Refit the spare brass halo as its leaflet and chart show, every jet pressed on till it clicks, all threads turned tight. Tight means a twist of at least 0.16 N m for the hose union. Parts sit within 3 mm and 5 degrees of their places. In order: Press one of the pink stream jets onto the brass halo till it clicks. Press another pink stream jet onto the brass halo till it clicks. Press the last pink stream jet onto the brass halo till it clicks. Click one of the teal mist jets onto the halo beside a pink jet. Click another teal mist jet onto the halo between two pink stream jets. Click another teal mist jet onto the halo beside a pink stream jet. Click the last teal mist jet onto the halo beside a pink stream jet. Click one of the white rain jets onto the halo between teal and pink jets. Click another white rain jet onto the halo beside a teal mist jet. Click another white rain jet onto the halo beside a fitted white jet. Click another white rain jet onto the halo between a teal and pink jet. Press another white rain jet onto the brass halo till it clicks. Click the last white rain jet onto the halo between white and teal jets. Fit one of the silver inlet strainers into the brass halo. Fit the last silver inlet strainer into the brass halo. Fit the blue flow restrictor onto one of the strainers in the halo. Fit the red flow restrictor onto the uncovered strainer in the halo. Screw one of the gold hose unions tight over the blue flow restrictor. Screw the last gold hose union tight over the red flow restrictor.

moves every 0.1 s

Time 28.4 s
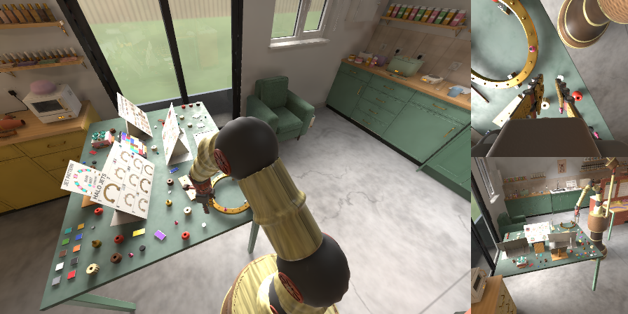C546 R462701349501600501491501400027e503550296

R459499479500480501500
R458498480500481501500
R458499480499481501500
R458499479499480501500
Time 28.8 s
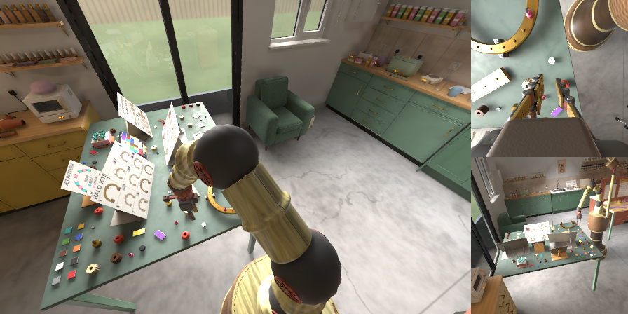C546 R444701340501600501519501402027e494552294

R459499479499480501500
R459499480500481501500
R459498480500481501500
R459498479500481501500
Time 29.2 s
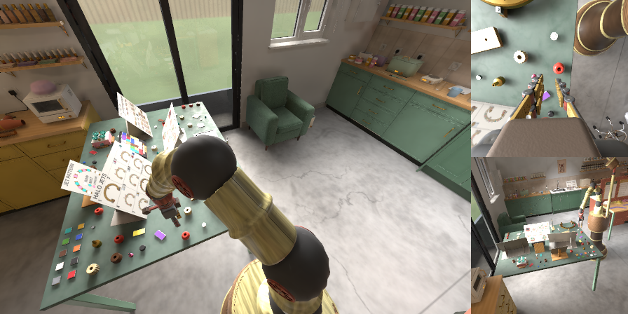C546 R426701332501600501546501411027e486555291

R458498480500481501500
R459499480499481500500
R459499480499481500500
R459499480500481501500
